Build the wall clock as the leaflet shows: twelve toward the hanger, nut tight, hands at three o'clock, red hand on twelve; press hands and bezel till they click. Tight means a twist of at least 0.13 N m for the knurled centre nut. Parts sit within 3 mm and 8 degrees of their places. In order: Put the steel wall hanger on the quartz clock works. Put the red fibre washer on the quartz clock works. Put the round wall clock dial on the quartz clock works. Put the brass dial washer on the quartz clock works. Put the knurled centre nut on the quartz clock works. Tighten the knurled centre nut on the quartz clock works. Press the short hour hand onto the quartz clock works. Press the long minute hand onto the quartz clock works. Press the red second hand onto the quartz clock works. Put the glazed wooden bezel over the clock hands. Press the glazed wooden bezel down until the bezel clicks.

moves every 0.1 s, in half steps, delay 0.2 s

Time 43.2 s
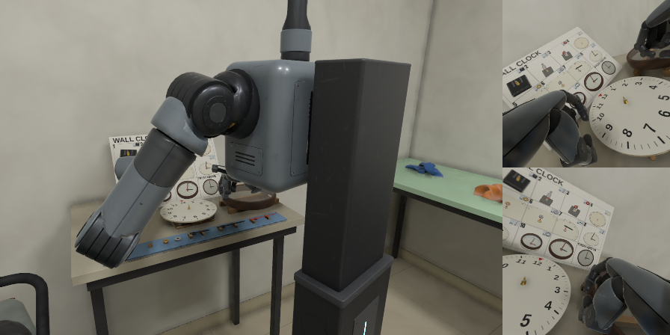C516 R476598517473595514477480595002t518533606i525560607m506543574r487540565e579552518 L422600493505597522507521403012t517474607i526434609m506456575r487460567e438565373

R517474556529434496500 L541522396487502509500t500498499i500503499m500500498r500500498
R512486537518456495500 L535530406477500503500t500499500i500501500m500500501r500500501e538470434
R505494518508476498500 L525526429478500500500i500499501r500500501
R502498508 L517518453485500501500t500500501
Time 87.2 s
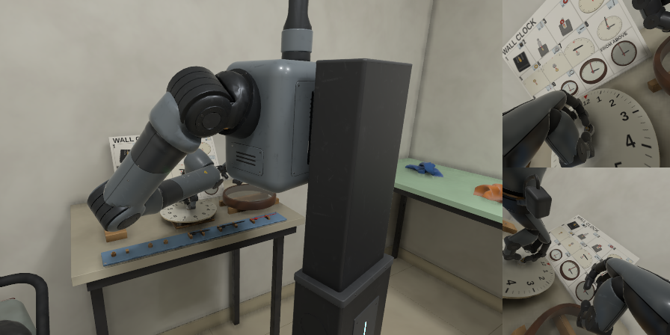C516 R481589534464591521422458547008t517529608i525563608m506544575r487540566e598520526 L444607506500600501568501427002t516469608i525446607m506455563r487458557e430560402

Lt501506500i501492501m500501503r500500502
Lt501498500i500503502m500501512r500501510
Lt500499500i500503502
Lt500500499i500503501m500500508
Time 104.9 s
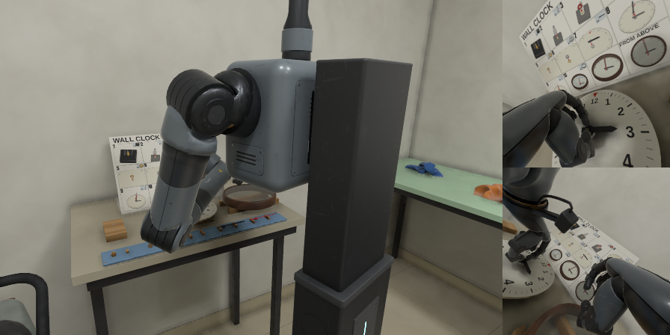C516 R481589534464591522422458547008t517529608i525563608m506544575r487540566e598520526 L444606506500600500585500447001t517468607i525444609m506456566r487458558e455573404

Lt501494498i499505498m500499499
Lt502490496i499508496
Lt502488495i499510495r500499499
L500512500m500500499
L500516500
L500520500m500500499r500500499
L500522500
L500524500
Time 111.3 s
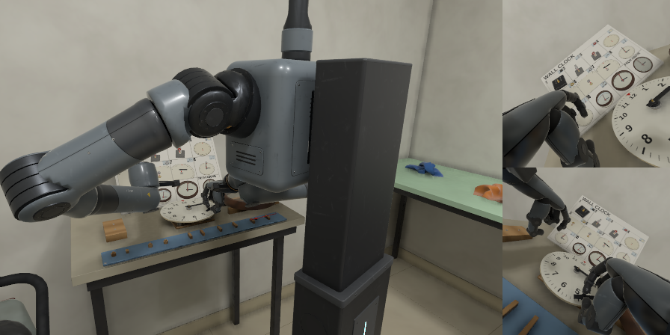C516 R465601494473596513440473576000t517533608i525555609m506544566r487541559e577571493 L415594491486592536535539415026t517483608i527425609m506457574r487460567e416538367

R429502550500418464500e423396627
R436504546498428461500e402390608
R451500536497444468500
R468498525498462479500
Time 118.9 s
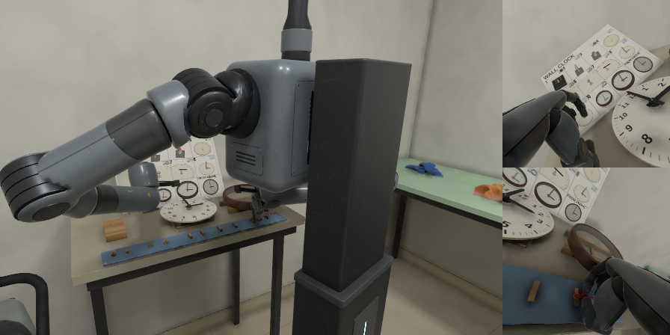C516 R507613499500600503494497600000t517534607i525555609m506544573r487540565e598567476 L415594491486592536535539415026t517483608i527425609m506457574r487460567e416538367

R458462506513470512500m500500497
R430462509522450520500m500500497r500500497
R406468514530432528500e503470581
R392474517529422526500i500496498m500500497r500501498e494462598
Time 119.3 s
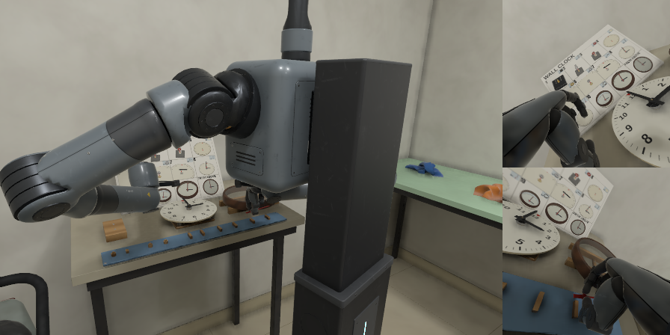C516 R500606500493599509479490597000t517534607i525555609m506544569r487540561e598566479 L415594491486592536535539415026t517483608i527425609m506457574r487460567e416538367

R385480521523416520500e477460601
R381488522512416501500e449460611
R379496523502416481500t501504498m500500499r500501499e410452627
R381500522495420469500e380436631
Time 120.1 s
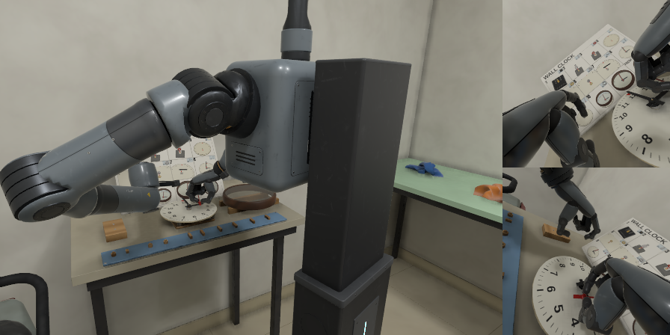C516 R453601508489599502403489522000t517534608i525555609m506544565r487542558e572548524 L415595492486592536535539415026t517483608i527425609m506457574r487460567e416538367

R481496503498486492500
hold
hold
hold
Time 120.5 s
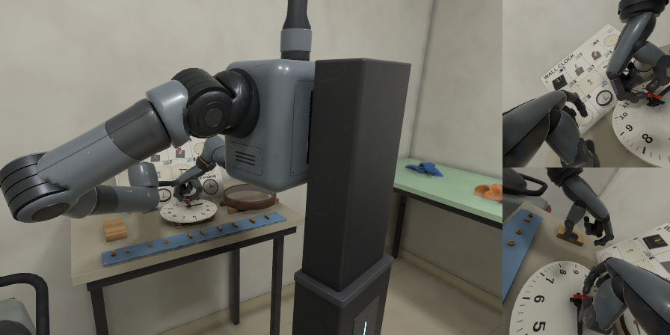C516 R445601509501600499400501503000t517534608i525555609m506544565r487542558e555538531 L415595491486592536535539415026t517483608i527425609m506457574r487460567e416538367

R500502500
R499506498498502501500
R499508498498504501500
R500510500
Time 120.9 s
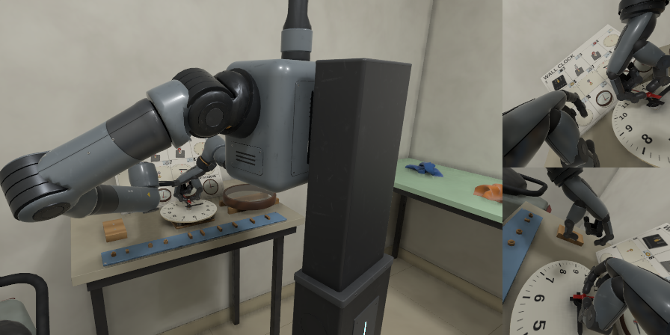C516 R445601509500600499400500503000t517534608i525555609m506544565r487542558e555538531 L415595491486592536535539415026t517483608i527425609m506457574r487460567e416538367

R500514500
R502514499
R500510500
R500510500
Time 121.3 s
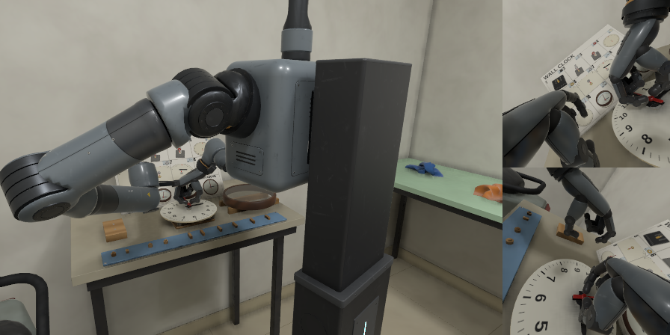C516 R445603509500600498400500505000t517534607i525554608m506544565r487542558e555539531 L415594491486592536535539415026t517483608i527425609m506457574r487460567e416538367

R502510499
hold
hold
R502510499500504500500t502508497i500495498
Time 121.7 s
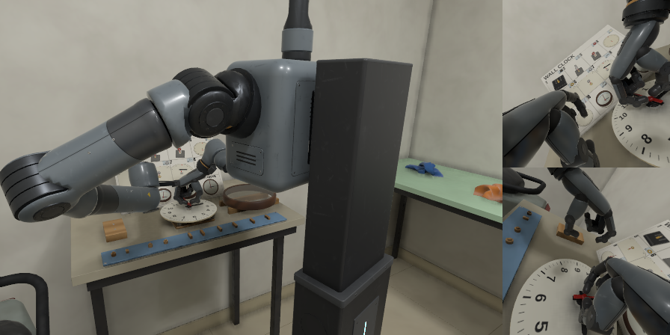C516 R445604509499600499400499505000t517534607i525554608m506544565r487542558e555540530 L415594491486592536535539415026t517483608i527425609m506457574r487460567e416538367

R502510499500508500500t502511496i499491496
Rt502512495m500501499r500501499
R500512500t503512495i499491495
R500514500m500501498
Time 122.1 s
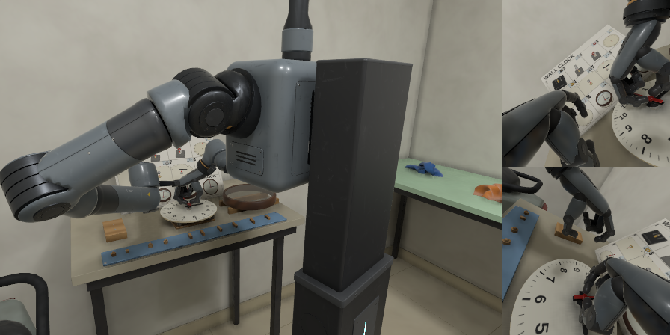C516 R445604509499600499400499508000t516534607i525554608m506544565r487542558e555541530 L415594491486592536535539415026t517483608i527425609m506457574r487460567e416538367

R503516501m500500499r500500499
R502518499
R502520499
hold
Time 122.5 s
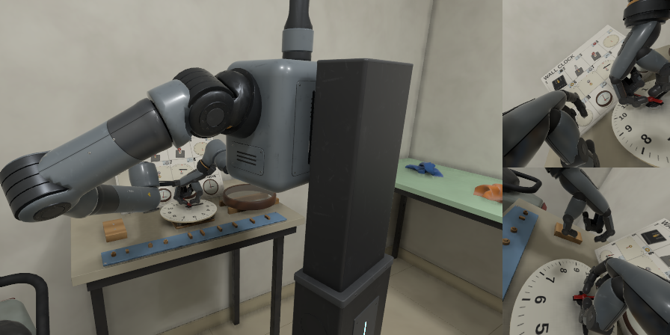C516 R445604509499600499400499508000t516534607i525554608m506545564r486543557e555541530 L415594491486592536535539415026t517483608i527425609m506457574r487460567e416538367

hold
R500510500t502509497i499493497
R500504500t501503499i500498499
R500504500t500499500i500501500
R500502500t500498500
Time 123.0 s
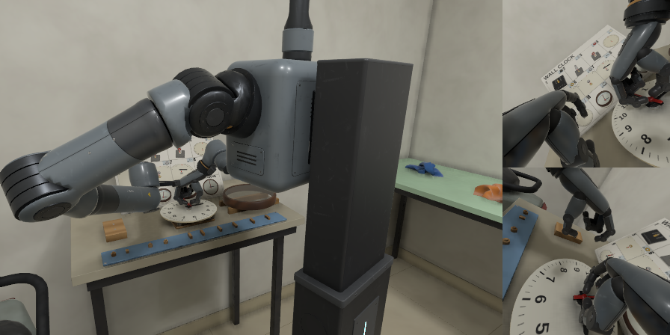C516 R445604509499600499400499508000t516534607i525554608m506545564r486543557e555541530 L415594491486592536535539415026t517483608i527425609m506457574r487460567e416538367

Rt500498500i500503500
Rt500497500i500503500
Rt500494500i501508500m500500502r500499502
R503498501t500489501i501513501m500499505r500499505
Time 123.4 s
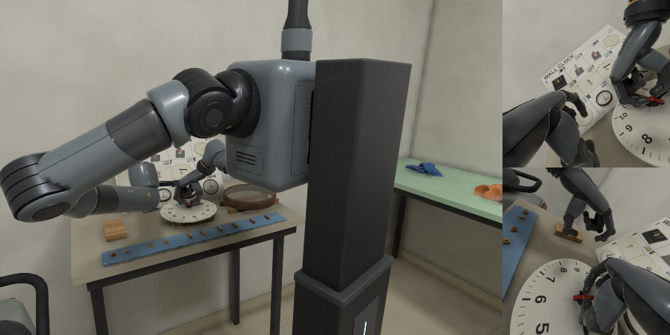C516 R445604509499600498400500508001t516532607i525555608m506545564r486543557e555541530 L415594491486592536535539415026t517483608i527425609m506457574r487460567e416538367

R503492501500502500500t501486501i502517501m500498507r500498506
R509484504501504502500t501490501m500499507r500498506
R528478515501510506500t501495500m500500506r500499505
R552472527500518513500r500500504e574492500
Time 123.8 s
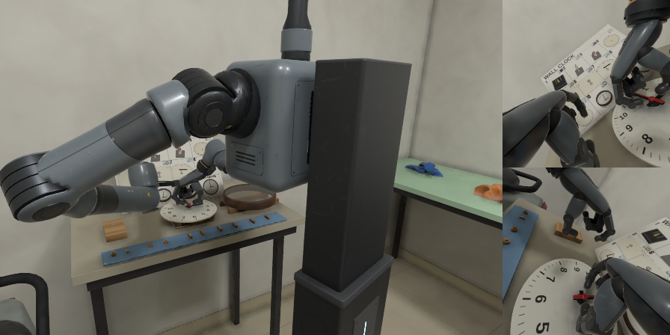C516 R445603509499600498400500509017t516522607i526568609m506544568r487541561e555541530 L415594491486592536535539415026t517483608i527425609m506457574r487460567e416538367

R583472543502530521500e614496487
R606476554502538526500m500500501e642498466 L505498502
R617480557501542529500m500500501e650494446 L521496510503498496500
R618480559502544530500e641486433 L540496520505496493500
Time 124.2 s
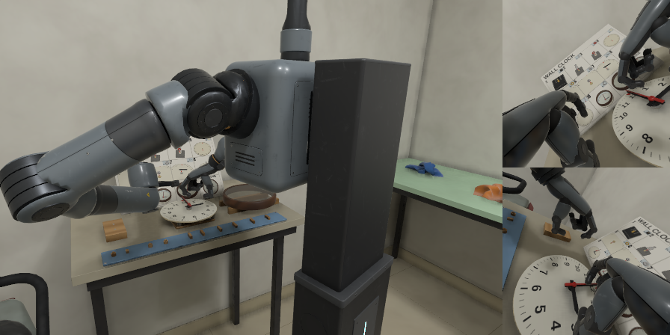C516 R455598515490600500403490522026t517517607i527575609m506544574r487540566e571540529 L415595491486592536535539415026t517483608i527425609m506457574r487460567e416538367

R616486560499544525500e626478427 L569496534508492489500
R614492561496544518500e605472429 L594494549511490486500
R613504564488544508500e582458445 L610494558509488482500
R614514565478544500500e562440464 L615498563503488479500
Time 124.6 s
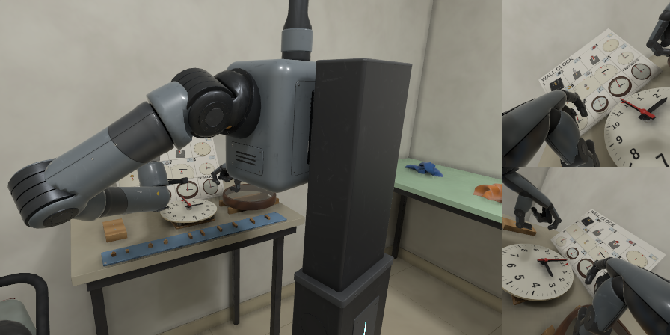C516 R479593527471596507418472550026t517517607i527575609m506544575r487541566e601537516 L423594496489591539539540417026t517483608i527425609m506457574r487460567e418543371

R612518566472544494500e546426481 L614508565489488474500
R610522565471544492500e533422490 L612520566476488470500
R607522565470542490500e521416498 L610526565467488470500
R600520559471540492500e509420504 L602524560465490471500
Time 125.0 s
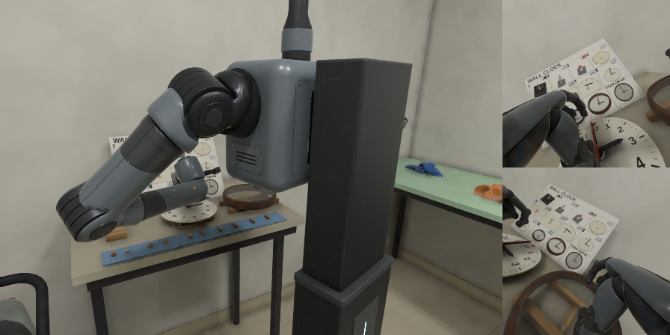C516 R503595541471596502439480577026t517517607i527575609m506544575r487541566e616524508 L448594509500592539553533422026t517483608i527425609m506457574r487460567e426557388

R577514546478530493500e501442506 L579518545472492476500
R549508529487520496500e500464504 L550512528481496485500
R522504513e498480505 L522506511492498493500
R505500502499504498500e499494503
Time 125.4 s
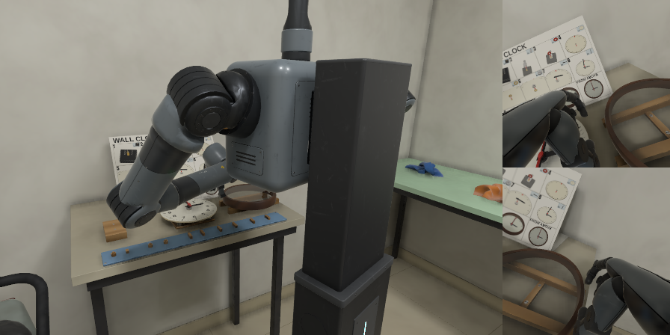C516 R523599552475596490462500592026t517517607i527575609m506544575r487541566e618508508 L469599522518597518563503422026t517483608i527425609m506457574r487460567e436562412

hold
hold
R500512500 L503512501
R499524498 L504524503
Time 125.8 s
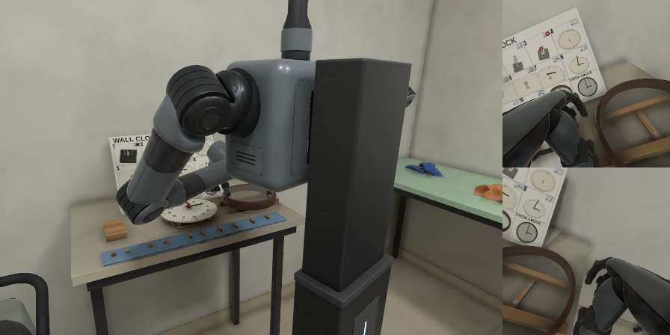C516 R526599554476596489466503594026t517517607i527575609m506544575r487541566e618506508 L472600523521597515564498423026t517483608i527425609m506457574r487460567e438562415

R495536496500498500500 L504534503
R490540494 L506538504500500500500
R487532493 L511530503
R487518493 L513518507
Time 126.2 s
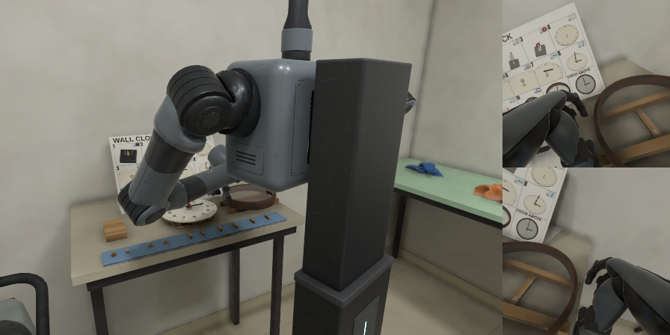C516 R526604554476596489466503594026t517517607i527575609m506544575r487541566e618512508 L473604523521597515564498423026t517483608i527425609m506457574r487460567e440563415

R489506492 L510506506
R492500493 L509500504
hold
R491500496
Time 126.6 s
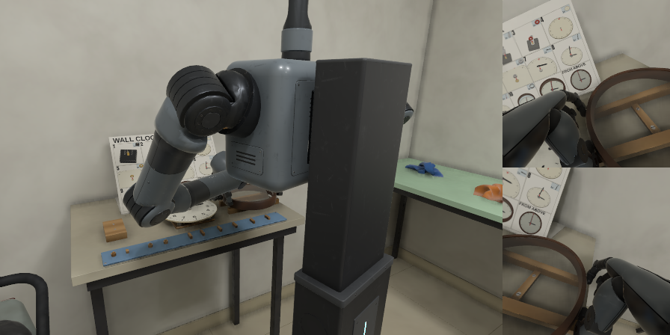C516 R524609553476597489466503594026t516517607i527575609m506544575r487541566e618519507 L475609524521597514564498423026t516483607i527425609m506457574r487460567e442564416

hold
Rt502500501 Lt502500500
hold
R493496495i500500501 L509496504t503500501
R492492493t503499501 L508490503
R487480491 L503478501
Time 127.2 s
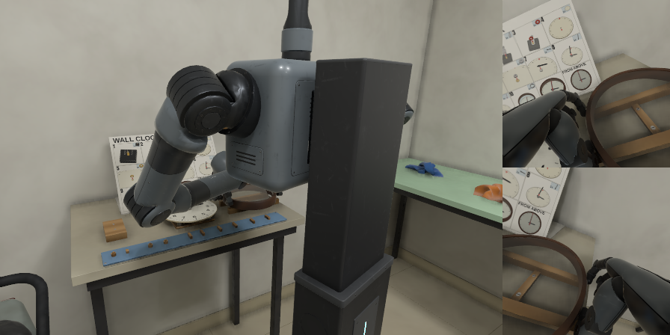C516 R524609553476597489466503594025t516517607i527575609m506544575r487541566e618519507 L475609524521597515564498423026t516483607i527425609m506457574r487460567e442564416

R478468487t503499500 L495468496
R463458476 L479458486t504500500
R445456467e487496518 L463454476e465488475
R426460457t504499500e478522523 L444460466e456484462
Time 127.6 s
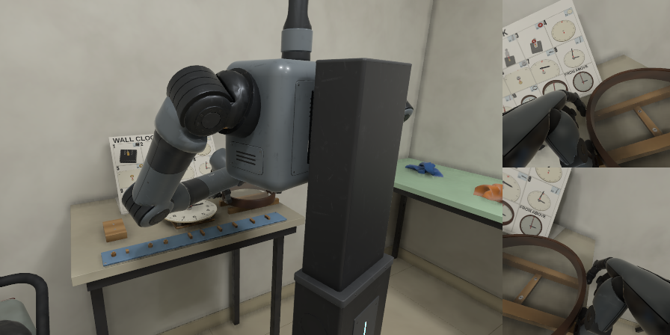C516 R523605552476597489466503594026t516517608i527575609m506544575r487541566e618517508 L473606524521597514564498423025t516483608i527425609m506457574r487460567e441564415

R414466450 L432468458e455484451
R407476446 L425478455t504501501e458482440
R407484444 L423486454t505501501e461480437
R404490443 L422492452e465476435
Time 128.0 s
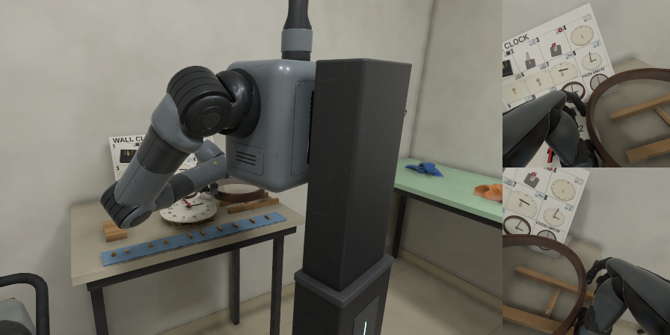C516 R510598545477597489467503594026t516517608i527575609m506544575r487541566e614521511 L461598516521597515564498423025t516482607i527424609m506457574r487460567e432561406

R403494442 L422494452e469474435
R404496443t505499500 L420496453e473472438
R407496444i500500499 L425498455e475470441
R415498447 L432498458
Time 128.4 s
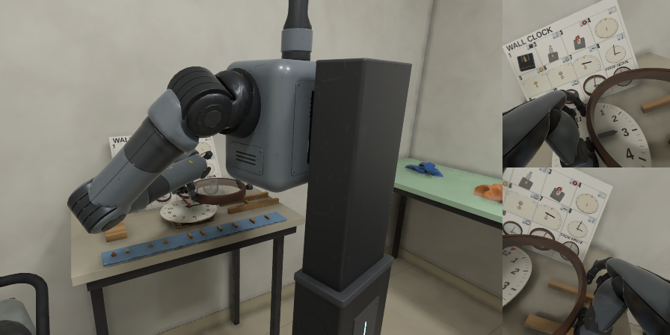C516 R492597534477597489466503594026t516517608i527575609m506544575r487541566e601539515 L442597505521597514564498423025t516482608i527424609m506457574r487460567e424556391

R425502453 L442502465t506501501
R441512463 L460512473t506501500i500501500
R457520473 L476520483
R473526482 L490526494
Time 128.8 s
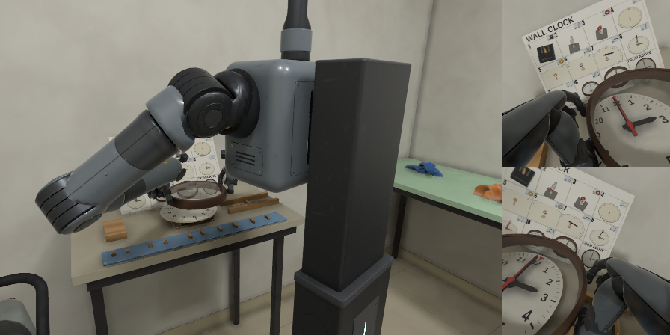C516 R475597525477597489466503594026t517517607i527576608m506544575r487541566e585552515 L425597496521597514564498423025t516483608i527424609m506457574r487460567e420549379

R486528489t506499501i500499501 L503530501t506501500
R492524493 L509524504
R492516493 L511514503
L511506503
